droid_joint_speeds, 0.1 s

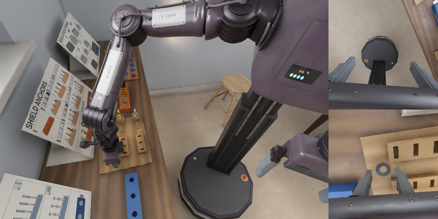R joints 53 77 -94 81 -50 -2 -32, 360 -511 38, 0 0 -100, -82 -58 0, 45. L joints 153 -1 -131 115 -27 42 -153, 375 -19 385, 0 0 -100, 0 -100 0, 110. Torso joints 823. Base. Camera 593 -226 730, -63 -22 -75, -39 92 5

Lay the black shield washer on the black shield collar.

[-0.07, -0.10, -0.02, -0.13, 0.09, 0.02, -0.01, 0.59, 0.00, 0.00, 0.00, 0.00, 0.00, 0.00, 0.00, 0.00, 0.000, 0.000, 0.000, 0.00]
